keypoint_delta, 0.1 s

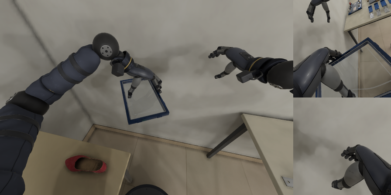R 300 241 436, -16 76 62, -19 -65 74, 79, tips 15 0 124, 21 94 125, 4 94 126, -13 94 122, -28 95 107. L -3 310 335, 5 100 -4, -96 4 -28, 96, tips 15 21 118, 21 -106 124, 4 -105 125, -12 -105 122, -27 -99 105. Base. Head 0 45. Camera 695, 0 71 71, 100 0 0

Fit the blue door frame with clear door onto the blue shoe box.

R501500500498497503500503497t500500500i500500500m500500500r500500500l500500500 L500500500501500500501500500t499494502i500505502m500503500r500503501l500499499 B498500498 E500500
